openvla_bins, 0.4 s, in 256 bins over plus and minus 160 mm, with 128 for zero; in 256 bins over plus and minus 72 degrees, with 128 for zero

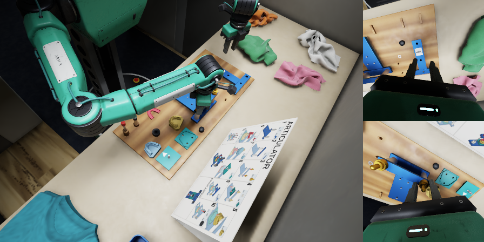R 68 -52 847, -7 49 87, -2 87 -49, 32. L 210 -315 957, -7 49 87, 86 -41 29, 33. Base. Camera 1612, 7 -49 -87

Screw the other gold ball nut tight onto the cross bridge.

128 128 129 128 129 130 0 128 128 128 128 128 128 77 128 128 128
